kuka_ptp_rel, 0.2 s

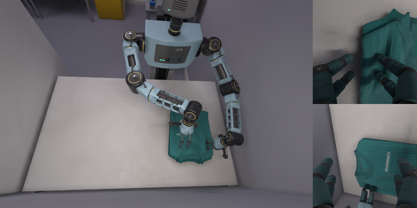R joints 89 -3 -78 60 69 -92 -119, 570 59 252, 26 0 -97, -97 0 -26, 112, tips 19 -66 131, 19 66 131, -19 66 131, -19 -66 131. L joints 59 32 -49 53 -118 89 -79, 594 303 74, 0 -11 -99, 0 -99 11, 40, tips 19 28 131, 19 -28 131, -19 -28 131, -19 27 131. Torso joints 730. Base. Camera 767 -158 1056, -43 9 -90, 1 100 9

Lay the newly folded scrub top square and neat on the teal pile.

L: PTP_REL {A1 0.90, A2 0.76, A3 0.23, A4 1.15, A5 0.44, A6 1.56, A7 0.39}
L: GRIP(17.9)
L: SET_thumb({thumb_x 0.0, thumb_y -3.2, thumb_z -0.3})
L: SET_index({index_x 0.0, index_y 4.4, index_z -1.0})
L: SET_middle({middle_x 0.0, middle_y 4.6, middle_z -1.0})
L: SET_ring({ring_x 0.0, ring_y -4.2, ring_z -1.5})
